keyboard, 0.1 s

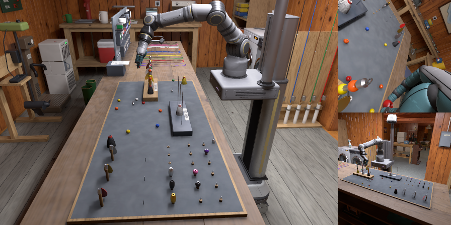R -146 350 1163, -26 96 5, -20 0 -98, 4, tips 13 27 104, 13 51 105, 5 37 59. Base. Camera 535, 0 46 89, 100 0 0

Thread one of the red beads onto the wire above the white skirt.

> d14 r4 s20 x4
